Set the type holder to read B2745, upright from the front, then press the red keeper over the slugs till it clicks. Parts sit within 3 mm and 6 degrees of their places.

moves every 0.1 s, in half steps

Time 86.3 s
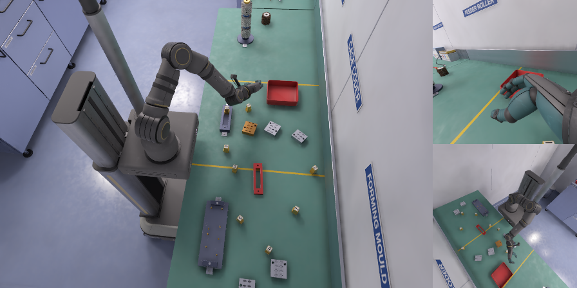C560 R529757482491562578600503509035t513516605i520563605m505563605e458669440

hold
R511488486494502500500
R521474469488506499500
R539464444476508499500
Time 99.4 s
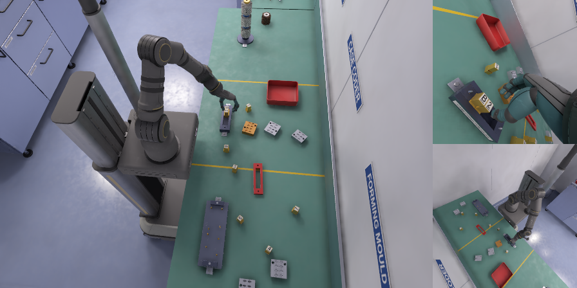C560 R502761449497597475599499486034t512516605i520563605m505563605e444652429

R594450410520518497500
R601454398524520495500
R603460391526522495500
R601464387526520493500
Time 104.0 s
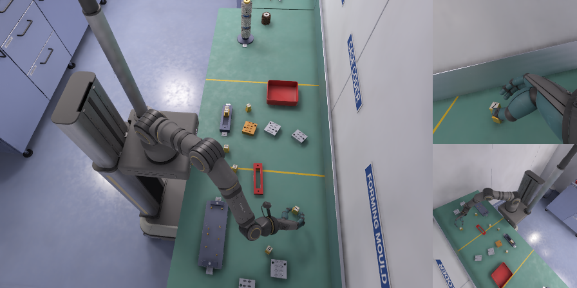C560 R561767329546554570583500445026t513521605i520560605m505560605e483687352

R517536529t500506500i500495500m500495500
R509530514t500505500i500495500m500495500
R504520508t500505500i500495500m500495500
Rt500505500i500495500m500495500
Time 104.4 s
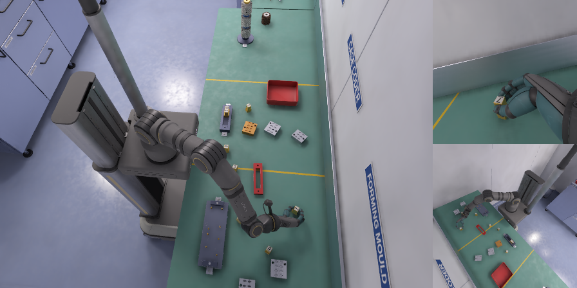C560 R563771332546554570583500445016t513526605i520554605m505554606e484691353

Rt500501500i500495500m500499500
R500502500t500505499i500499500m500498499
Rt501511497i499497499m500495498
Rt501516494i499494498m499493497
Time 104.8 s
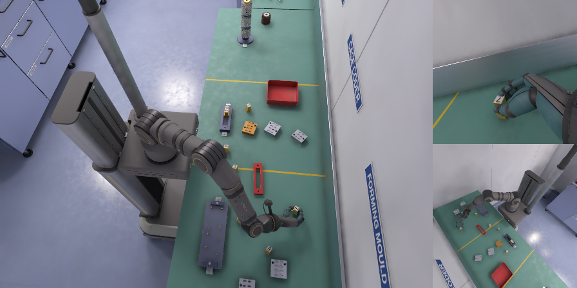C560 R563772332546554570583500445014t513526605i520554606m506554605e485691353

Rt501516494m499493497
Rt501516494i499492497m499491496
Rm500491497
hold
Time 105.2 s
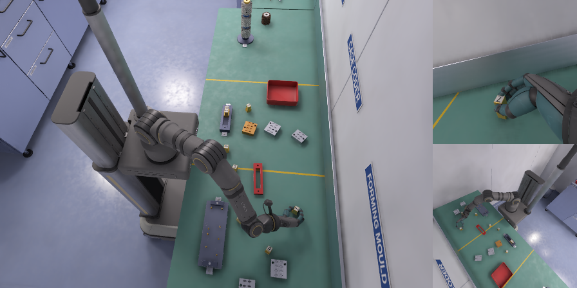C560 R563772332546554570583500445013t513527604i520553605m505553605e485691353

R500498500
R496484500500504500500
R492470498500510500500
R480464495500520500500
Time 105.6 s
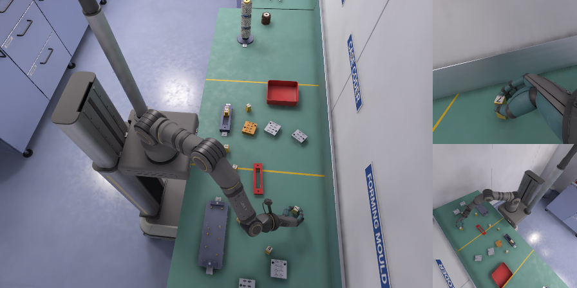C560 R562769332548554569582500442013t513527604i520553605m506553606e484689353

R466466492500530500500
R454472492500540502500
R446478492502548502500
R444480491502552502500
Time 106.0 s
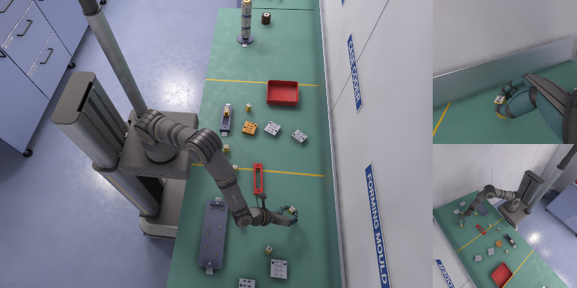C560 R556765330562554557568501427013t513527604i520553605m506553606e482679355

R442484493502554502500
R444484493502554502500e490448536
R442486493502554504500e492454540
R444488491502554504500e496458542
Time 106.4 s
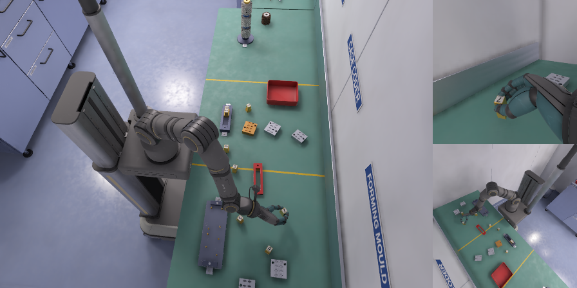C560 R549763329574554541547502412013t513527604i520553605m506553606e480670360

R444488491502554502500
R446486494502554502500
R448486494502554500500
R448486494502554500500
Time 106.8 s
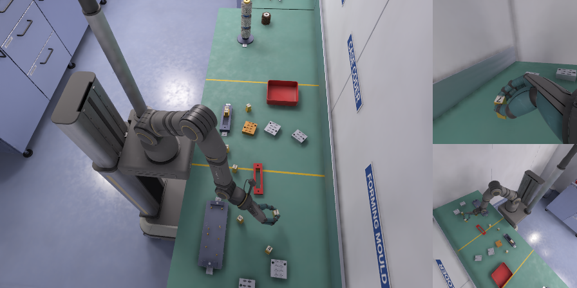C560 R540761326582555516517503402013t513527604i520553605m506553606e479664366

R450488494504554500500
R456490496502548500500
R464492496502540502500
R476494499502526502500
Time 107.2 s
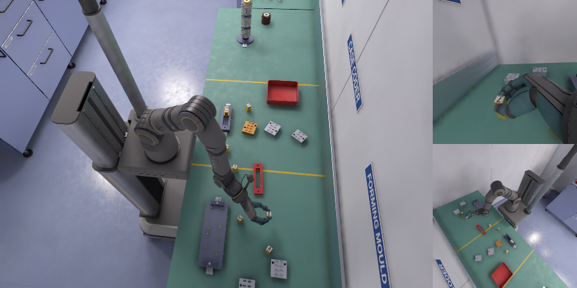C560 R533759325584555496492505400013t513527604i520553605m506553606e479661372

hold
hold
R498498498500502500500
hold
hold
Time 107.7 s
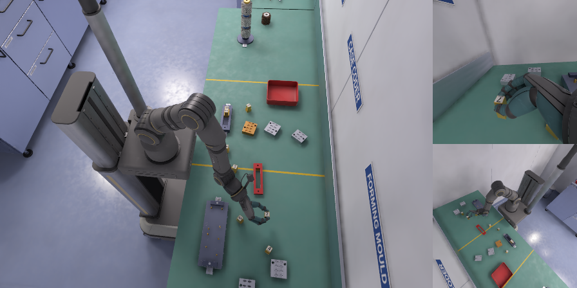C560 R532759325583555493488505401013t513527604i520553605m506553606e478660373

hold
R500500500
B500502500
B499508500
B498516500
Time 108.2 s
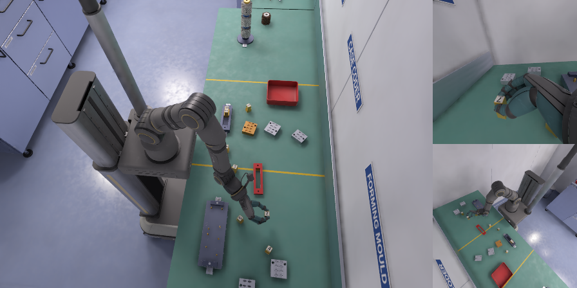C560 R532759326583555493488505401013t513527604i520553605m506553606e478660374

B497525500
B497534500
B496542500
B495549500
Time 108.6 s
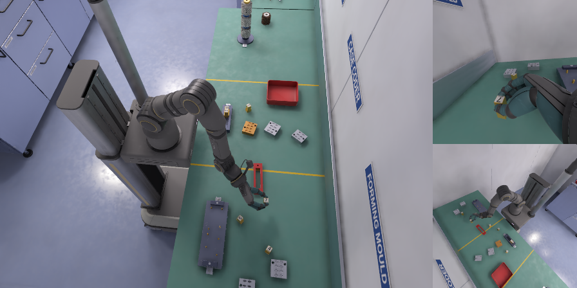C560 R533759338583555493488505401013t513527604i520553605m506553606e479660387

B495556500
B494562500
B494566500
Rt503516495m499491496 B493570500
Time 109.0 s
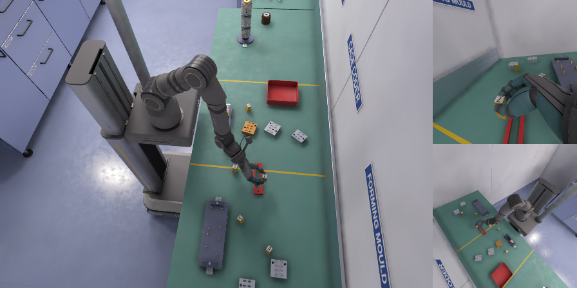C560 R533759367583555493488505401013t513527604i520553605m506553606e480660412

B493573500
B493575500
B493576501
B493575501
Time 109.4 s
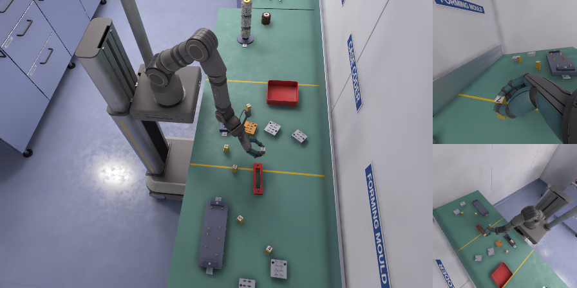C560 R535759397583555493488505401013t513527605i520553605m505553605e481660442

B493574500
B493571500
B493568500
B494563500
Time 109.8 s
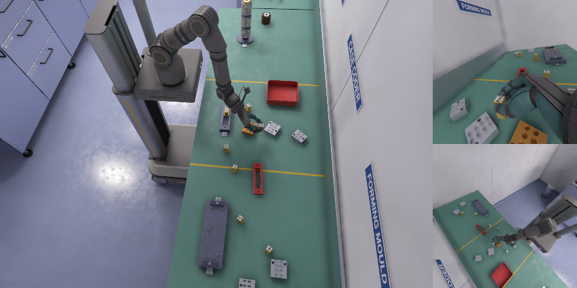C560 R536759426583555493488505401013t513527605i520553605m505553605e482660471

B494557500
B495551500
B496544500
B497536500
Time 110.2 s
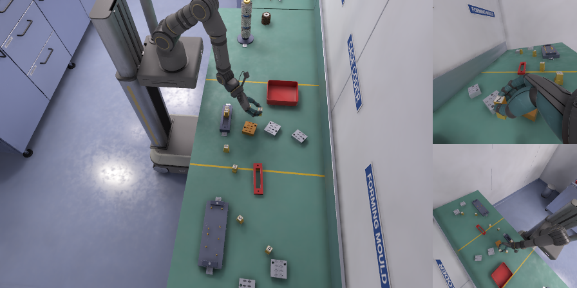C560 R536759446583555493488505401013t513527605i520553605m505552605e482660493

Rt501516495 B497527500
B498519500
B499510500
hold
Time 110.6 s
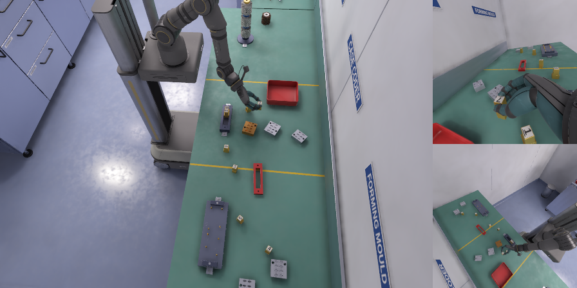C560 R536759453583555493488505401013t513527605i520553605m505553605e483660501

hold
hold
hold
hold
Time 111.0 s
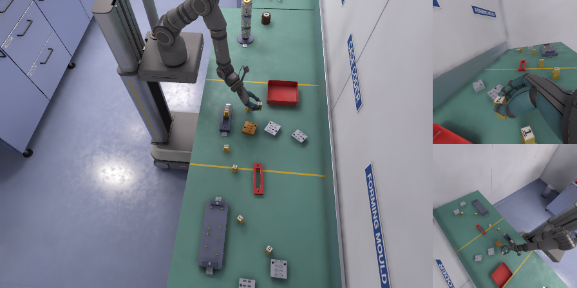C560 R536759453583555493488505401013t513527605i520553605m505553605e483660501

R492500498500506500500
R484502497500514500500
R474504497502526500500
R468506496502534500500
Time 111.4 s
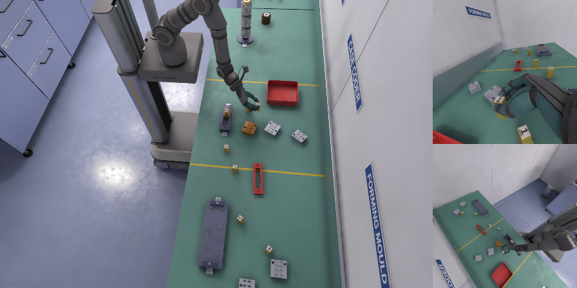C560 R534760452582555487481505402013t513527605i520553605m505553605e483660502

R462506496502542500500
R456506496502548500500
R454506496502550500500
R454504496502552500500
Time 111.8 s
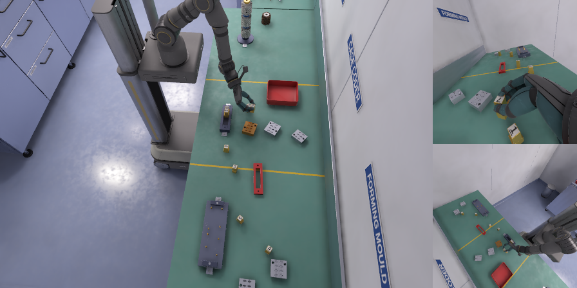C560 R527760451577555468457506410013t513527605i520553605m505553605e484661505

R456502496502552498500
R458500496502554498500
R458500496504554498500
R458498496504554498500
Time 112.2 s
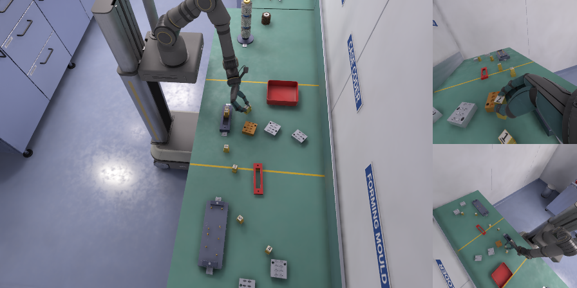C560 R520761450565555448434508425013t513527605i520553605m505553605e485661508

R460498496504552500500
R460496494502552500500
R462494494502552498500
R462492494502554498500
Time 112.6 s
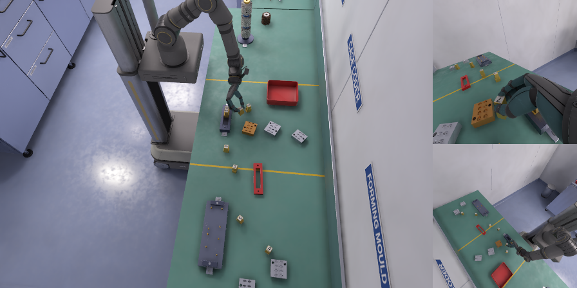C560 R514760448549555433416509446013t513527605i520553605m505552605e486661508

R464492494502554498500
R464492494502552498500
R466492494502552498500
R466490494500552498500t500516494i499493498
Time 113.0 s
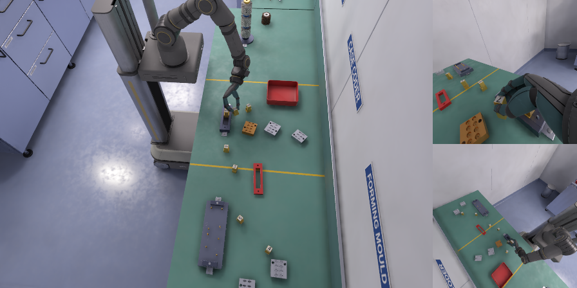C560 R507759447529556422405511472013t513527605i520553605m505552605e486662506

R468492494500552498500
R470494495500552498500
R472498495500548498500
R476504495500542498500
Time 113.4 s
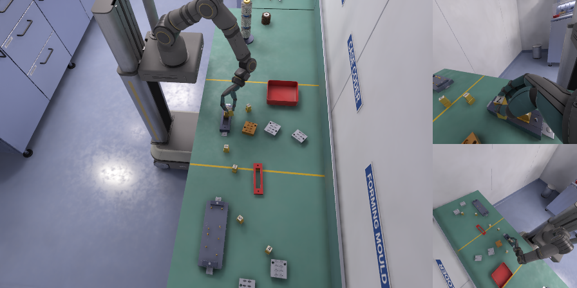C560 R502758446508555417401512498013t512527604i520553605m505553605e487665502

R482514495500532498500
R488522497500524498500
R494520498
R496514498500508500500
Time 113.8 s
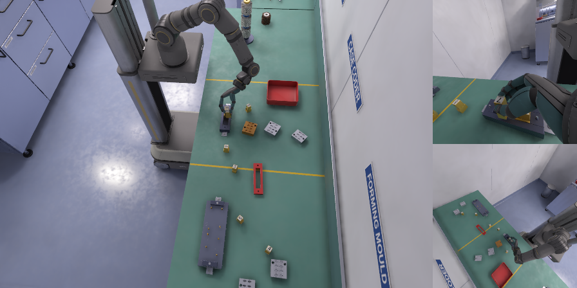C560 R500761446498555417401513510013t512527604i520552605m505553605e488668500

hold
hold
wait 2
R500500502t502516495
R498502504502502498500
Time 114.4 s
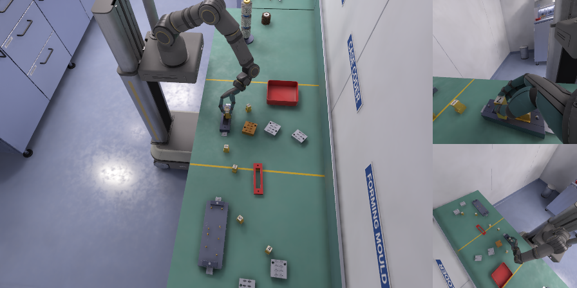C560 R500762445497555417401513512013t512527605i520552605m505553605e489669499

R494506506502504498500
R492508506504504498500
R492510506502504498500
R492510504
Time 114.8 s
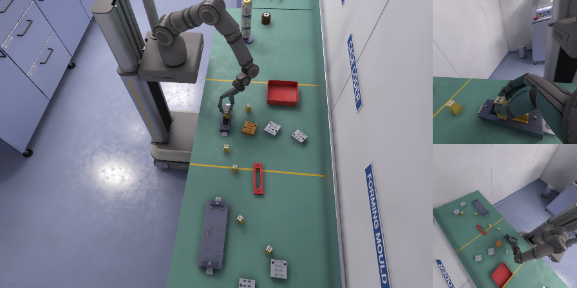C560 R499763446496557418402513514013t512527605i520552605m505553605e489669499

R492512504
R490512502
R490512502
R492512500502500502500
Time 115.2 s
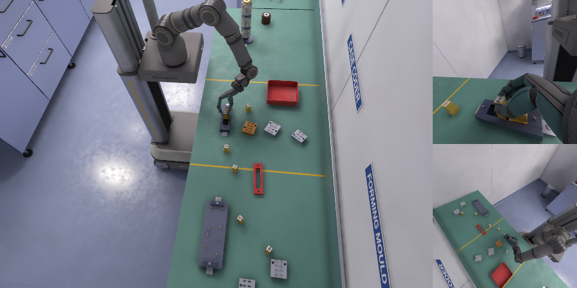C560 R497765447496557418402514514013t512527605i520552605m505553605e489670499

R496512500504500508500
R502512500503500512500
R506512500505500516500
R508514500505500516500
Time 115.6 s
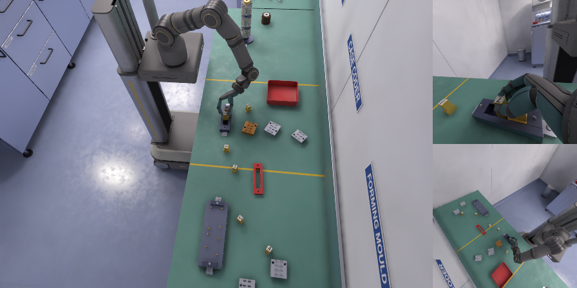C560 R497767447493558419401509515013t512527605i520553605m505552605e491672498

R508514500505500516500
R506512502
R504510506
R502506506502500502500
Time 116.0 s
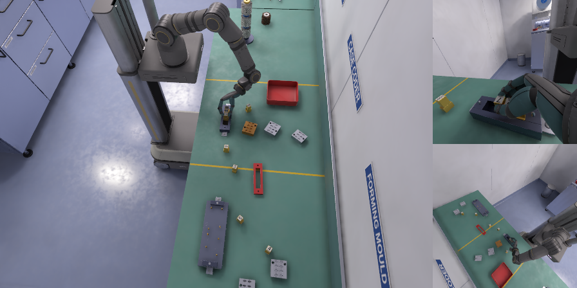C560 R498769447489559420401501515013t512527605i520553605m505553605e492676498

hold
hold
hold
R500500500t502512496i499494498m500494497
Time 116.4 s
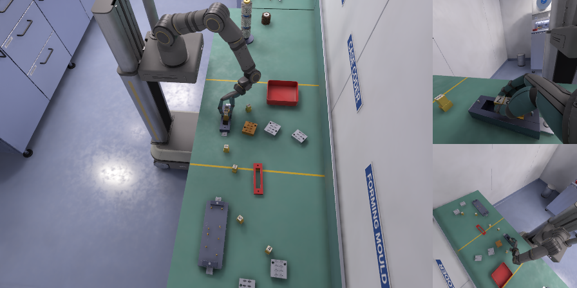C560 R498769448489559420401501515013t512527605i520553605m505553605e493677498

Rt500504499i500498499m500498499
Rt500499500i500501500m500501500
Rt500499500i500502500m500501500
Rt500499500i500502500m500502500
Rt500498500i500503500m500502500
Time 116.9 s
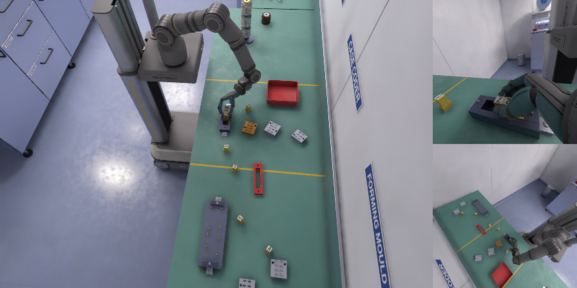C560 R498769448489559420401501515018t512524605i520555605m505555605e493677498

Rt500494500i500505500m500505500
Ri500503501m500504500
Rt500497500
hold
R500496500t500499500i500501500m500501500
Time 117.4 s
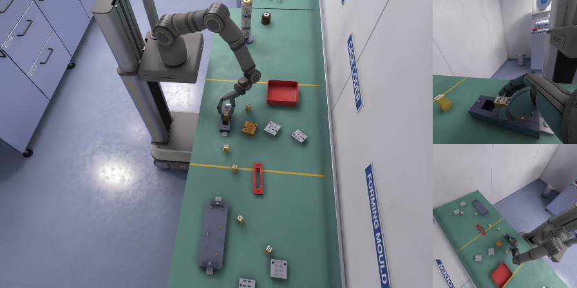C560 R498769448489559420401501515026t512520605i520558606m505559605e493677498

R500482500t500496500i500505500m500504500
R502464496500498500500m500504500
R507448482500490500500
R514442467500482500500
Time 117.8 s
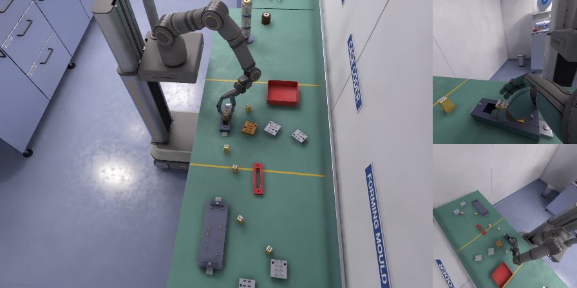C560 R498765447490559420401501514034t512516605i520563606m505563605e491673498

R518452453500476500500
R520466451498474500500
R514482463498480500500
hold
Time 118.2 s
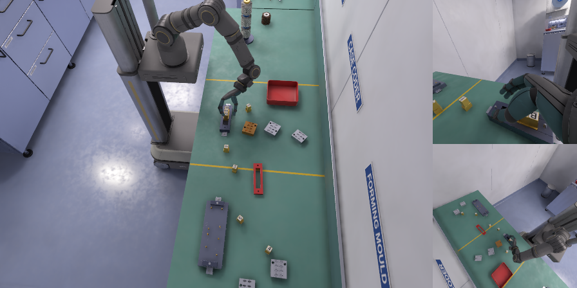C560 R501759441500559419400501501035t512516605i520563606m505563605e488669498

hold
hold
hold
hold
B500495500
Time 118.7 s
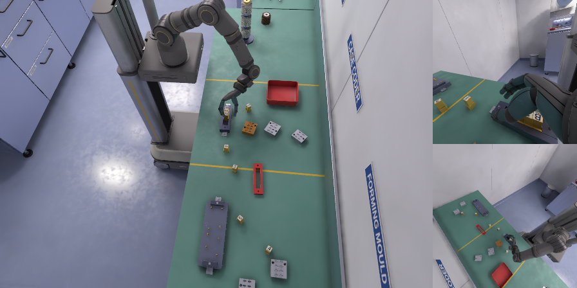C560 R502759439501559419400501499035t512516605i520563606m505563605e488669498

B500485500
B501473500
B501462501
B501453501
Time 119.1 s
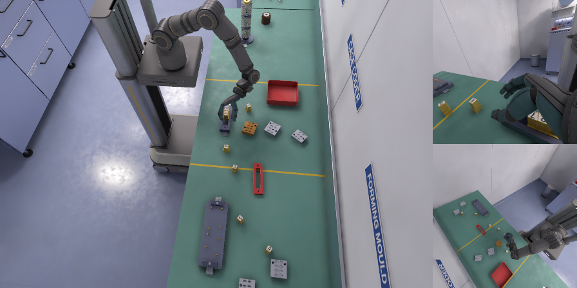C560 R501759433501559419400501499035t512516605i520563606m505563605e487669489

B501444501
R500500498 B502437501
B502432501
B502430501
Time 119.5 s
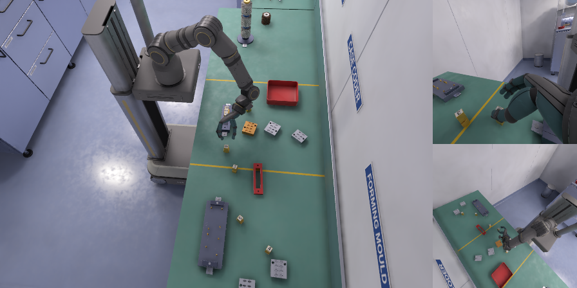C560 R499759406502559419400501499035t512516605i520563606m505563605e485669465

B502428501
B502428501
B502430501
B502435501
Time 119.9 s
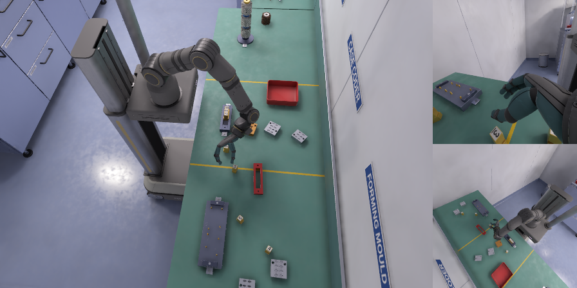C560 R496759381502559419400501499035t512516605i520563606m505563605e482669436

B501442501
B501449501
B501458501
B501468500
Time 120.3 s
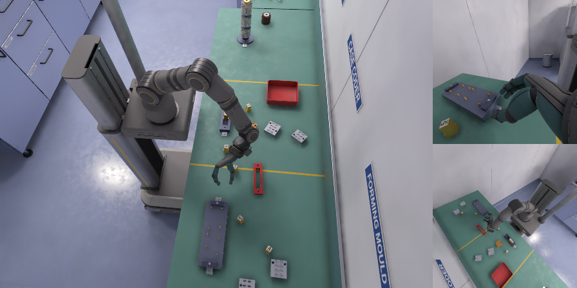C560 R494759356502559419400501498035t512516605i520563606m505563605e480669415

B500479500
hold
hold
hold
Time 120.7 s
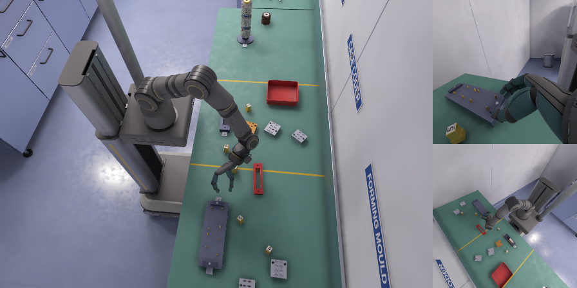C560 R494759350502559419400501498035t512516605i520563606m505563605e479669410

hold
hold
R505498488500494500500
R511496477500486500500
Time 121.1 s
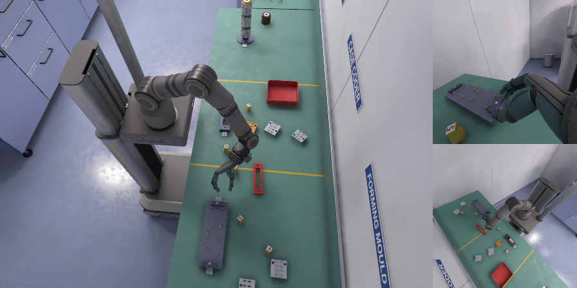C560 R494759351502559419400501498035t512516605i520563606m505563605e479669410

R518494461500476500500
R525496447500468500500
R532496436498462500500
R536498426498456500500
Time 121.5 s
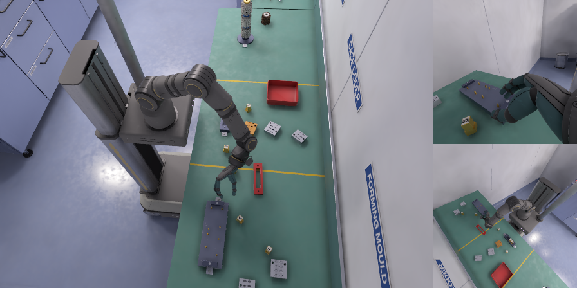C560 R497758344514558420401501484035t512516605i520563606m505563605e479668409

R539500420498454500500
R541502418498452500500
R541504416498452500500
R543504416498450500500
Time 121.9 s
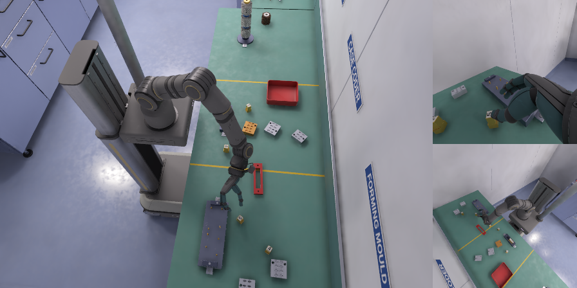C560 R503758333531558424407501463035t512516605i520563606m505563605e478669407

R543506416498450500500
R545508416498450500500
R545510414498452500500
R545512414498452500500
